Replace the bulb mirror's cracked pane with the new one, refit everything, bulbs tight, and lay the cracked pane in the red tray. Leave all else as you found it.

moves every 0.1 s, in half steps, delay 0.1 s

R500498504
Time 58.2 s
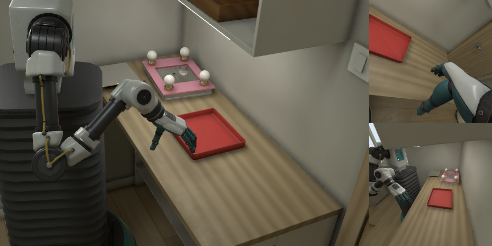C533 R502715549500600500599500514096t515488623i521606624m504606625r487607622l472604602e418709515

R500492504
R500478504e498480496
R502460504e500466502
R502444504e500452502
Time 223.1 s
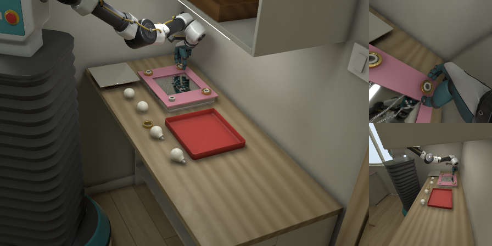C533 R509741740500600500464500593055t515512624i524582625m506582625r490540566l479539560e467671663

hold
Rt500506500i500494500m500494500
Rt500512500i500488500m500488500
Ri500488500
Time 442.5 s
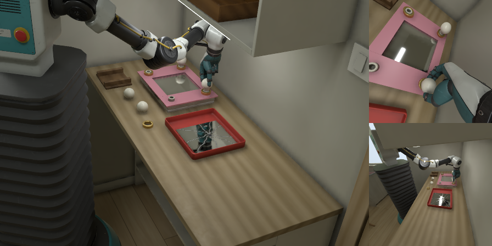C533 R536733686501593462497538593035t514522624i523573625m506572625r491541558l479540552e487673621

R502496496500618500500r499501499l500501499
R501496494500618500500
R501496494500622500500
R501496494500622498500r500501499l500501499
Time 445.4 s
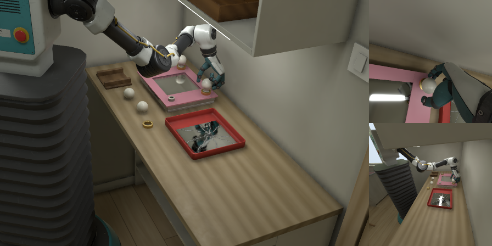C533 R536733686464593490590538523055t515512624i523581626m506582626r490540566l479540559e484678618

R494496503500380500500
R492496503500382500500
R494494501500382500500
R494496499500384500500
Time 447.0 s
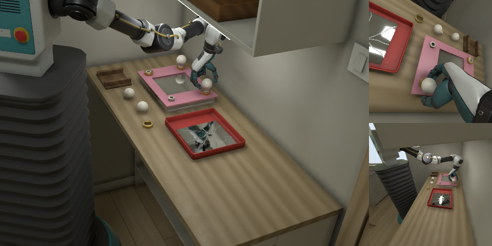C533 R536733686536593510410537476047t515516625i523577626m506578626r490540566l479540559e483666638

Rt500503499i500498499m500499499
R498494498500516498500t501513496i499494498m500495497r500500497l500500498
R498494500500558498500t502526492i498488496m500489495
R498494502500598500500t503530490i498484496m499486495r500500497l500500497
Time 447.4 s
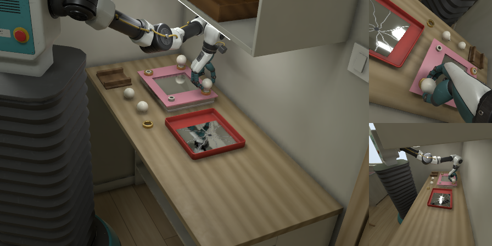C533 R536733686537593509410538477036t515522624i524574625m506573625r490540565l479540558e483666638

R498494502500620500500t504531490i498481496m499483495r500500497
R498494502502620500500i498480495r500500497l501501498
R500494502502622498500m500483494r500500497l501501498
R500494502502620500500i498481495r500500497l500501498
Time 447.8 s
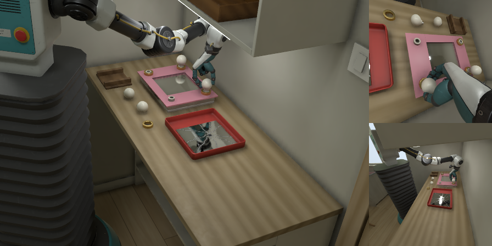C533 R536733686533593481419538546034t514523624i524573625m505572625r490540561l479540555e486668631

R502494502500618500500
R502494500500616500500t504529491i498483496m500485495r500501497l500500498
R502494498500614498500t504528491
R502494498502616498500t505527491i498484496m500486495l500501498
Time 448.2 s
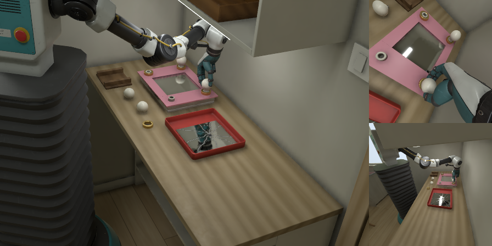C533 R536733686510592463475538589034t514523624i524572625m506572625r491541558l479541553e487672623

R502494496502614498500t505526492r499501498
R502494496502614500500i498485496
R500494496500616500500
R501494494500620500500t504525493m500487496r500502499l500500499
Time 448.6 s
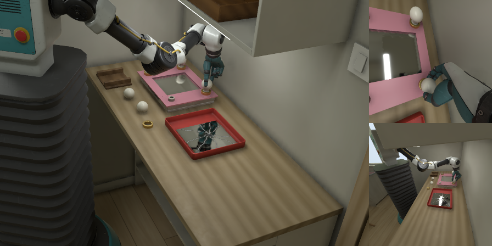C533 R536733686482593467543537582034t515523624i524573625m506572625r490542556l478542552e486676618

R499494494500622498500
R499494494500624498500
R497494494500620498500
R497494494500606500500
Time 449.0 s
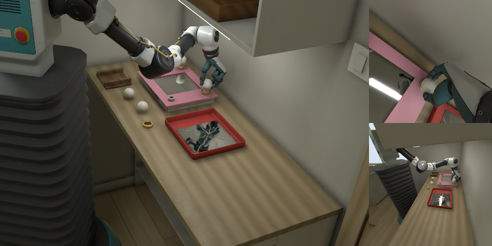C533 R536733686464593490589537525035t515523624i524573625m506572625r490543555l478542551e483678618

R496494496500592500500
R496494496498580500500
R494494495498574500500
R494494495498570500500t509524493i497485496m499486495
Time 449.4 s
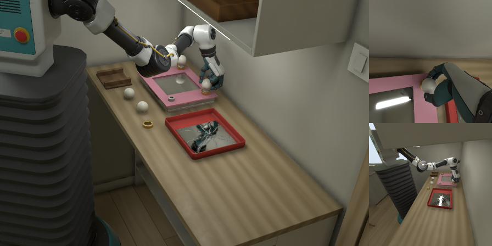C533 R536733686464593512588538471034t511523624i525572625m507573625r490543555l478542551e481678622

R494494495500558500500
R494494495500534500500t513524493
R496494498500514500500
Rt515524493m499485495
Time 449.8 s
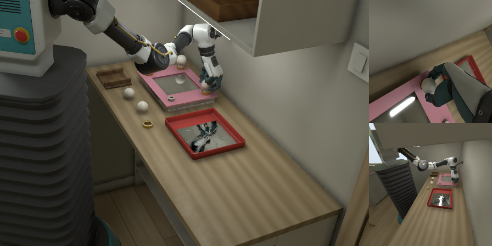C533 R536733686470593523575538445034t509523623i525572625m507573625r490543555l478542551e480678624

hold
Rt513521495i497487497m499487496
Rt506509499i499494499m500495499
Rt500499500i500501500m500501500
Rt500497500i500503500m500503500
Rt500495500i500504500m500505500
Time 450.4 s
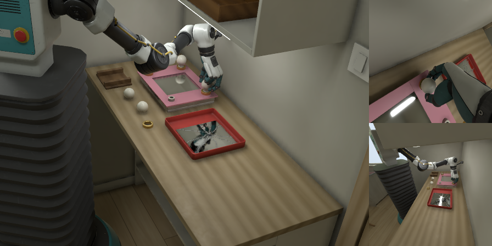C533 R536733686470593523574538445037t509522624i525574625m506574626r490543555l478542551e480678625

Rt503487500i499511500m500511499r500498504l500499503
Rt504489500m500510499
Rt505493501i499505500m500504500r500498507l501498506
Rr500500504l500499503
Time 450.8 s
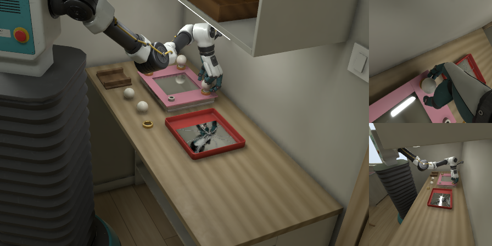C533 R536733686470593523574538444058t512511624i524584626m506585625r490541559l478541553e480678625

Rr500500503l500500503
R498494498m500499500r500500502l500500502
R501468494r500500502
R505438490r500500502
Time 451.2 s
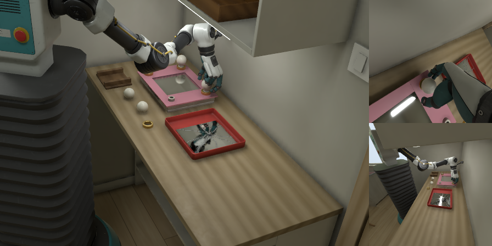C533 R536733686470593523574538444058t514510625i524583626m506583626r490541563l478540557e481678624

R493422489500492496500t501500500r500500502l501500501
R469430491503482492500
R430454494507468487500r500499501
R402474497512456483500r500499501l500499501
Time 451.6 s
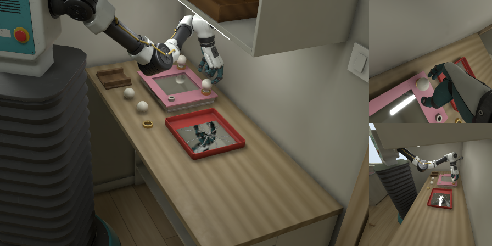C533 R533720685472593522579535450058t515510625i524583626m506583625r490541565l479540559e484679616

R382494497516448481500
R380504499518446484500m500501500
R380516499519446486500
R382524499521446486500
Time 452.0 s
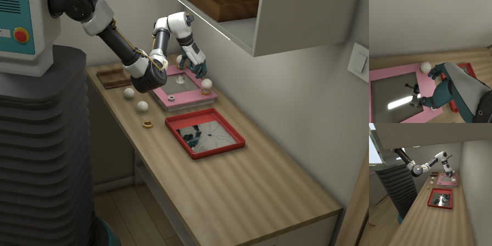C533 R512719684476594523594528483058t515510625i524583626m506583625r490540566l478539559e475688600

R384530498523446488500
R384532498523446490500t500499500i500501500
R384532498523448494500
R386530500524448496500
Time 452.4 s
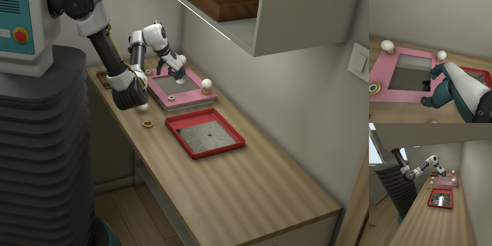C533 R490725684474593528596520522059t515510625i524583626m506584625r490540566l478539559e458697586

R386530500526448498500
R388532500526446500500
R386534500526446502500
R390530500526448504500
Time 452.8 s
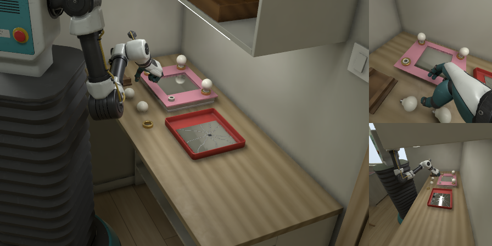C533 R467732683465588532582512556059t515510625i524584626m506584625r490540566l478539559e442699575

R422522501518464506500
R462510501
R492502503502496502500
hold
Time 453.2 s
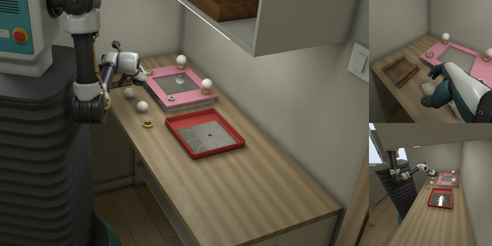C533 R454735683456584533568507573059t515510625i524584626m506584625r490540566l478539559e436699572

hold
R503516506
R507536509498504502500
R507546511
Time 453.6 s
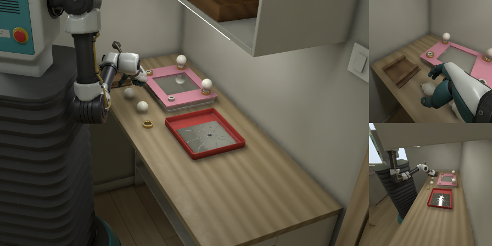C533 R455737684456584533568507573059t515510625i524584626m506584625r490540566l478539559e437699573

R503544506
R500542504
R500538502
R498524502
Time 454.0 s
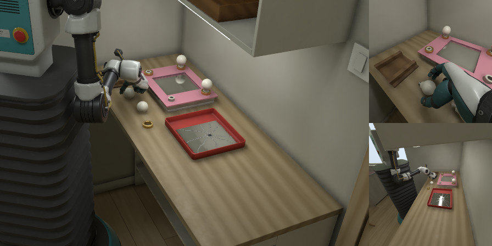C533 R456746685456583533569509572059t515510625i524584626m506584625r490540566l478539559e436699574

hold
hold
Rt500505500i500494500m500494500
Rt500511500i500488500m500488500
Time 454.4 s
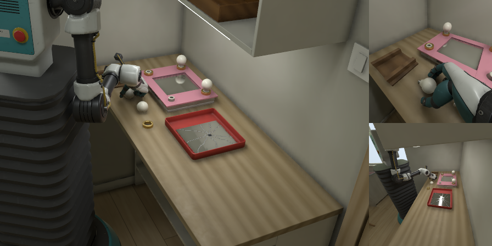C533 R456748685456584533569509572059t515510625i524584626m506584625r490540566l478539559e436699575

Ri500488500m500488500
Rt500511500i500489500m500489500
Rt500499500m500494500
Rt501508498i499496499m500497498r500500499l501500499
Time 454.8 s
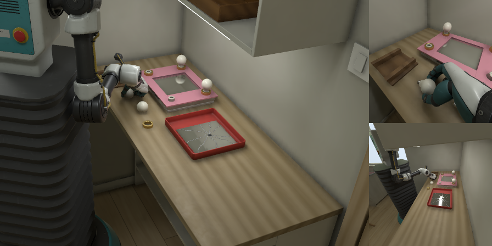C533 R456748685456584533569509572038t515518625i524572626m506572626r490540566l478539559e436699575

Rt502519496i499493498m500494497r500500497l501501498
Rt502529492i498491497m500491496l501500497
R500492502t502526493i499489497r500500497l501500497
R500468502t502526493i498486496m499487496r500500497l500500498
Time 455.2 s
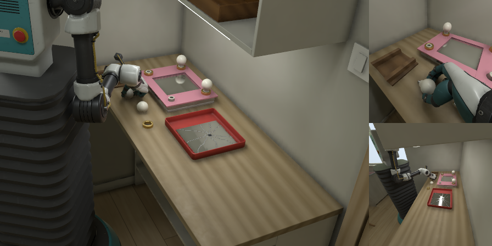C533 R456748685456584533569509572036t515520624i524572625m506571625r490540564l479539557e436699575

R500446502i498485496r500500497l500500498
R498452502r500500497l500500498
Rt502526493r500500497l501501498
hold
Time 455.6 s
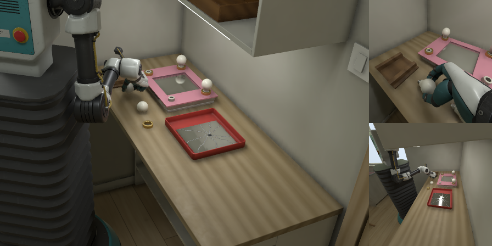C533 R456741685456584533569508571035t515520624i524571625m506571625r490540560l479539554e437699574

Ri499486497r500501497l500501498
hold
hold
Rr499501499l500501499
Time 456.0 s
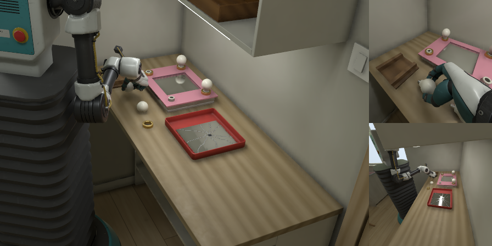C533 R456741685456584533569509572035t515520624i524571625m506570625r491541557l479540552e437699574

R500498504
R500500504
Rr500502499l500501499
R498498502
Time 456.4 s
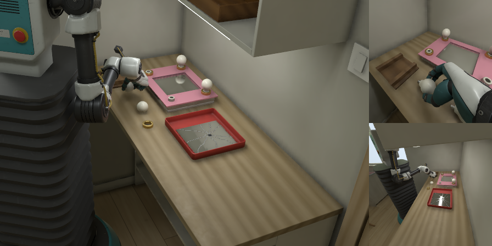C533 R456741685456584533569509572035t515520624i524571625m506570625r490541557l478541551e437699574

hold
hold
R506488525487474487500
R516476548474446476500
R522466566469428465500
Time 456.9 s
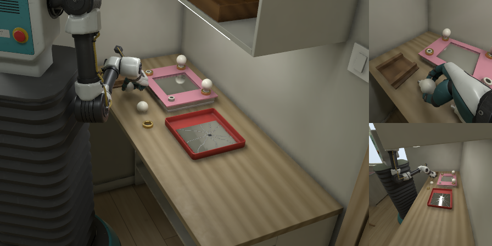C533 R457740687457587525563509577035t515520624i524571625m506570625r490543556l478542551e441700582

R522468564469428463500
R518468562474428459500
R515468560478426456500
R513470555484426454500
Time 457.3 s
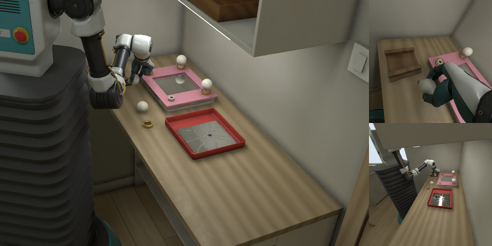C533 R462735698477597490523515596035t515520624i524571625m506570625r490543556l478542551e445700607

R513470553490426453500
R516470550496428451500
R516470550500428452500
R514472545504428452500
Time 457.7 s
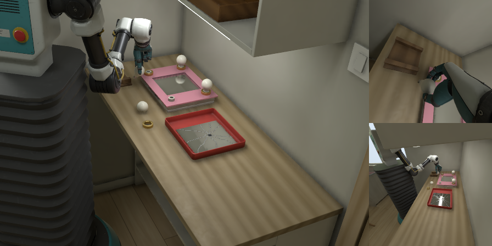C533 R466730708516597483480520596035t515520624i524571625m506570625r490543556l478542551e440697623

R514472545510428453500
R516474544516428455500
R516480540520430458500
R515498532519444468500
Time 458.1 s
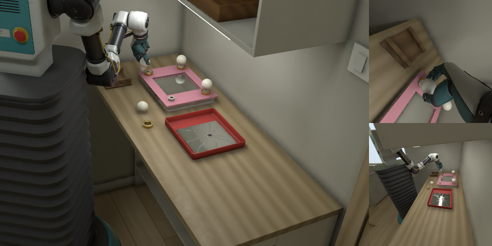C533 R471725718548588506445525579035t515520624i524571625m506570625r490543556l478542551e437695627

R510516519514462479500
R505518509507480489500
Ri497485496
hold
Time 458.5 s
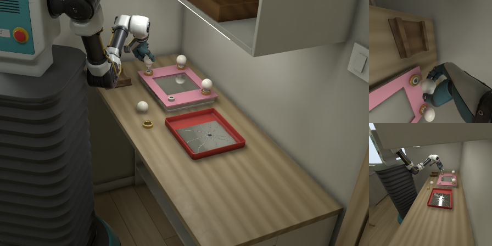C533 R473727723556579525431528567035t515520624i524571625m506570625r490543556l478542551e438696625

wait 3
R498496498
hold
hold
R496506496m501489497
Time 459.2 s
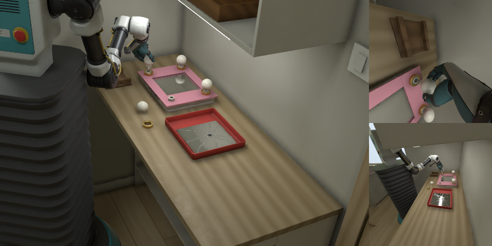C533 R473727723556579525431527567035t515520624i523571625m505570625r490543556l478542551e438696625

R496514496
R498520496
R498516498
R498510498
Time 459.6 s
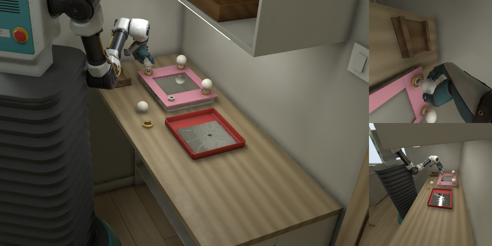C533 R473730722556579525431528567035t515520624i523571625m506571625r490543556l478542551e438697624

hold
hold
R498500498500500502500t501520495i499489497m500491497
Rt501507499i500496499m500497499
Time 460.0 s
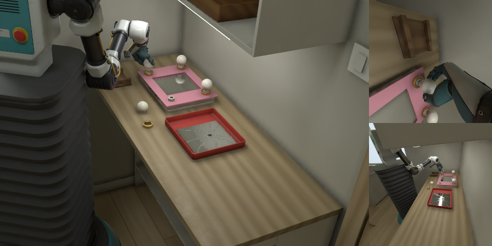C533 R473731722555579525431527567035t514520624i523571625m506571625r490543556l478542551e438697623

Rt500499500i500501500m500501500
Rt501497500i500503500m500503500
Rt501495500i499505500m500505500
Rt501492500i500510500m500511500r500498504l500498504
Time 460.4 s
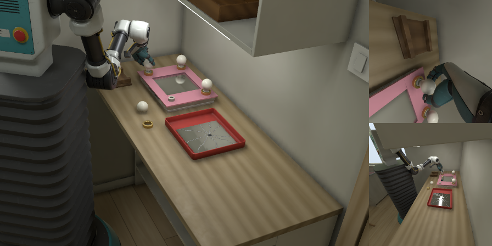C533 R473731722555580525431527567042t514517624i524574625m506574625r490543556l478542551e438697623

Rt501494500i500508500r500499504l500499503
Rt500497500i500505500m500505500r500498507l501498506
Ri500501500l500500503
Rt500501500m500499500r500500504l500500503
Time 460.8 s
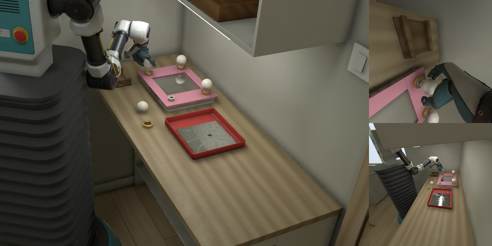C533 R473732722555580525431527567055t515511624i523582625m506582625r490541562l478540556e438697623

R500496500496500502500r500500502l500500502
R502492502474506516500r500500502
R506490505449512532500
R507488509438514539500r500500502l500500501
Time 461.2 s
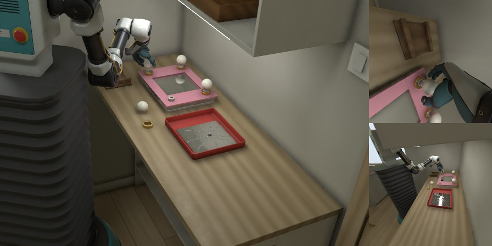C533 R473731722548587510430531565054t515512624i524582625m506582625r490541565l478540558e442693632

R505492509441512535500
R501494506453510528500t500508500i500492500m500492500l501499501
R500492502472508518500t500512500i500488500m500488500l501499501
R498494498489506507500t500512500i500488500m500488500
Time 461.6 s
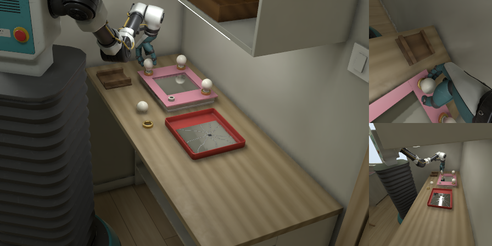C533 R474731722530593477428537559042t515518624i524575626m506575625r490541566l479539559e448679649

Rt500502500i500499500m500499500r500500499
R500496498500516500500t501509498i499496499m500496498r500500497l500500498
R502496498500554498500t502518495i499492498m500491496
R502496500500594498500t503522494i499489497m500488496r500500497l501500497
